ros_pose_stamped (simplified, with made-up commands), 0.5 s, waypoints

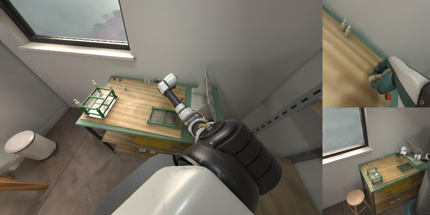R 511 -522 84, 0 0 -100, 67 -74 0, 12, tips 15 31 124, 24 59 125, 6 59 125, -10 43 56, -22 42 51. Base. Head -40 52. Camera 53 -54 705, 47 -40 -79, -64 -77 0
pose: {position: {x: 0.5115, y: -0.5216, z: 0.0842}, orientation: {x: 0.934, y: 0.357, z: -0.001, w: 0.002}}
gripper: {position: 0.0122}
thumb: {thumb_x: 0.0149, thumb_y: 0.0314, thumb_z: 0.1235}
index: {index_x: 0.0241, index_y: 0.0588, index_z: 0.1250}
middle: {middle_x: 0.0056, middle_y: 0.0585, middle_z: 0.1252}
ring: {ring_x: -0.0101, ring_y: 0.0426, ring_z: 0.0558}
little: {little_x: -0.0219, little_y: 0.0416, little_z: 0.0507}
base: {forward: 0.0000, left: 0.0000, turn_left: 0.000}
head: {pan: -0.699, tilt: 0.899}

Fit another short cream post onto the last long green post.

pose: {position: {x: 0.5657, y: -0.4132, z: 0.1112}, orientation: {x: 0.848, y: 0.530, z: 0.001, w: 0.000}}
gripper: {position: 0.0000}
thumb: {thumb_x: 0.0154, thumb_y: 0.0429, thumb_z: 0.1205}
index: {index_x: 0.0221, index_y: 0.0523, index_z: 0.1230}
middle: {middle_x: 0.0056, middle_y: 0.0521, middle_z: 0.1223}
ring: {ring_x: -0.0102, ring_y: 0.0431, ring_z: 0.0558}
little: {little_x: -0.0215, little_y: 0.0417, little_z: 0.0506}
base: {forward: -0.0001, left: 0.0000, turn_left: 0.000}
